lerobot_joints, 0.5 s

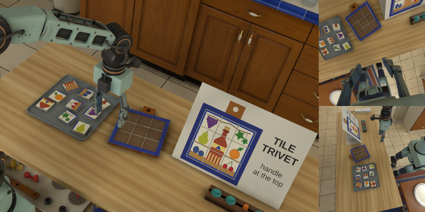R joints -27 11 -45 109 8 63 -21, 429 -94 286, 0 0 -100, 1 -100 0, 76. Torso joints 421. Base. Camera -316 -600 1223, 65 30 -70, 54 -83 14
{"j1.pos": -26.8, "j2.pos": 11.0, "j3.pos": -44.7, "j4.pos": 109.3, "j5.pos": 8.5, "j6.pos": 63.3, "j7.pos": -21.5, "grip.pos": 55, "t1.pos": 420.7, "forward.pos": 0.0, "left.pos": 0.0, "turn_left.pos": 0.0}

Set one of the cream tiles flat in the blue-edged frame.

{"j1.pos": -33.0, "j2.pos": 21.4, "j3.pos": -36.7, "j4.pos": 106.7, "j5.pos": 14.7, "j6.pos": 56.6, "j7.pos": -11.3, "grip.pos": 42, "t1.pos": 420.7, "forward.pos": -0.1, "left.pos": -0.1, "turn_left.pos": 0.0}
